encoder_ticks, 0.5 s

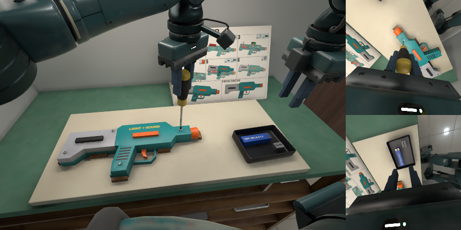R joints 96 88 -70 120 -76 112 -43, 317 -394 221, 0 0 -100, -98 20 0, 30. L joints 108 -18 -89 52 106 -97 -81, 435 -165 225, 1 0 -100, -45 89 0, 29. Torso joints 347. Base. Head -19 43. Camera 108 -27 460, 69 -24 -68, -33 -95 0
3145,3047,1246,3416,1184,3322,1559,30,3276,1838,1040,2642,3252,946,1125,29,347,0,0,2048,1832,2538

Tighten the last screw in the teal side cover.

3145,3047,1247,3416,1185,3322,1559,30,3306,1846,994,2653,3313,975,1888,0,347,0,0,2048,1832,2538
